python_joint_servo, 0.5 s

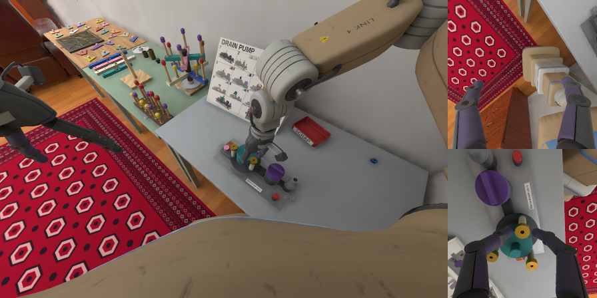R joints 111 13 -116 120 -64 8 80, 292 -166 121, 0 0 -100, -40 92 0, 32, tips 0 -24 146, 0 24 146. L joints 151 39 -122 130 -67 41 -94, 269 239 310, 0 0 -100, 0 -100 0, 126, tips 0 75 146, 0 -74 147. Torso joints 569. Base. Camera 68 -40 567, 53 -6 -84, -15 -99 -2
right.servo_j([1.935, 0.228, -2.019, 2.088, -1.109, 0.144, 1.396])
right.gripper.move(0.032)
right.move_thumb(0.000, -0.024, 0.146)
right.move_index(0.000, 0.024, 0.146)
left.servo_j([2.635, 0.681, -2.125, 2.271, -1.173, 0.719, -1.633])
left.gripper.move(0.126)
left.move_thumb(0.000, 0.075, 0.146)
left.move_index(0.000, -0.074, 0.147)
torso.move(0.569)
base.move(0.000, 0.000, 0.000)

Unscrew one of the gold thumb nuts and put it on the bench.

right.servo_j([1.919, 0.228, -2.008, 2.081, -1.125, 0.138, 1.677])
right.gripper.move(0.031)
right.move_index(0.000, 0.023, 0.146)
left.servo_j([2.636, 0.681, -2.126, 2.270, -1.175, 0.719, -1.634])
